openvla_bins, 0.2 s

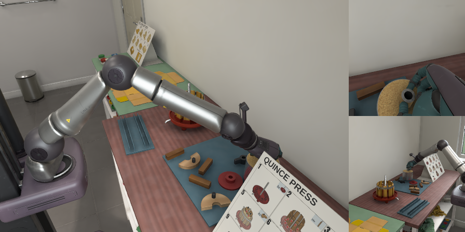R 312 144 888, 17 55 82, 95 12 -28, 11, tips 18 28 109, 17 63 109, 6 45 63, -10 43 56, -22 42 51. Base. Camera 736, -5 -85 -53

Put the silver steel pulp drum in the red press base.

128 124 125 128 128 128 0 128 128 128 128 128 128 128 128 128 128 128 128 128 128 128 128 128 128
